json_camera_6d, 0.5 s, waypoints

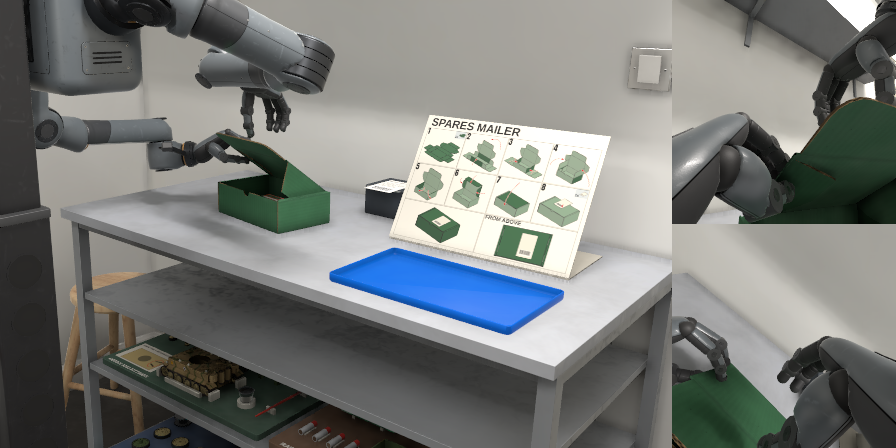R -175 -226 1816, 2 94 33, 60 -28 75, 59, tips 17 9 123, 27 84 125, 6 85 125, -16 85 121. L -223 -167 1913, 84 48 -26, -54 79 -28, 0, tips 14 -40 122, 24 -54 123, 6 -57 123, -14 -59 122. Base. Camera 1307, 2 -96 -28
{"right": {"position": [-0.175, -0.226, 1.816], "rotation": [-0.797, -0.181, 0.576, 0.604, -0.275, 0.748], "gripper": 0.059, "thumb": [0.017, 0.009, 0.123], "index": [0.027, 0.084, 0.125], "middle": [0.006, 0.085, 0.125], "ring": [-0.016, 0.085, 0.121]}, "left": {"position": [-0.223, -0.167, 1.913], "rotation": [-0.070, -0.373, -0.925, -0.539, 0.794, -0.280], "gripper": 0.000, "thumb": [0.014, -0.040, 0.122], "index": [0.024, -0.054, 0.123], "middle": [0.006, -0.057, 0.123], "ring": [-0.014, -0.059, 0.122]}, "base": [0.000, 0.000, 0.000]}

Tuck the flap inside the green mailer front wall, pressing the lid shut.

{"right": {"position": [-0.173, -0.225, 1.819], "rotation": [-0.797, -0.184, 0.576, 0.604, -0.275, 0.748], "gripper": 0.059, "thumb": [0.017, 0.009, 0.123], "index": [0.027, 0.084, 0.125], "middle": [0.006, 0.085, 0.125], "ring": [-0.016, 0.085, 0.121]}, "left": {"position": [-0.221, -0.162, 1.915], "rotation": [-0.060, -0.384, -0.921, -0.546, 0.786, -0.292], "gripper": 0.000, "thumb": [0.021, -0.064, 0.110], "index": [0.023, -0.043, 0.118], "middle": [0.006, -0.045, 0.116], "ring": [-0.014, -0.053, 0.120]}, "base": [0.000, 0.000, 0.001]}
